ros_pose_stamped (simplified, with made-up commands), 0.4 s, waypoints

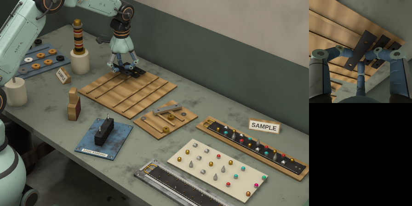R 540 -77 55, -1 0 -100, 100 -7 -1, 26, tips 0 -26 133, 16 10 131, -15 10 131. Base. Camera -756 -1235 1133, 65 49 -58, 62 -78 2
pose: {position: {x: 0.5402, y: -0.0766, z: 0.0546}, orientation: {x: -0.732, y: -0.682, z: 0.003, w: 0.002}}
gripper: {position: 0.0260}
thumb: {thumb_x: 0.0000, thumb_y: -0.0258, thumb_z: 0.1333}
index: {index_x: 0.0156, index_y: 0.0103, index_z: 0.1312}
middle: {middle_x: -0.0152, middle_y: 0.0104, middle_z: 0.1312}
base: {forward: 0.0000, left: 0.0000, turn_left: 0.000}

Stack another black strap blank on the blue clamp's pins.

pose: {position: {x: 0.4679, y: -0.1241, z: 0.0832}, orientation: {x: -0.817, y: -0.576, z: 0.005, w: 0.002}}
gripper: {position: 0.0086}
thumb: {thumb_x: 0.0000, thumb_y: -0.0198, thumb_z: 0.1304}
index: {index_x: 0.0116, index_y: 0.0063, index_z: 0.1293}
middle: {middle_x: -0.0128, middle_y: 0.0071, middle_z: 0.1294}
base: {forward: -0.0001, left: 0.0001, turn_left: 0.000}
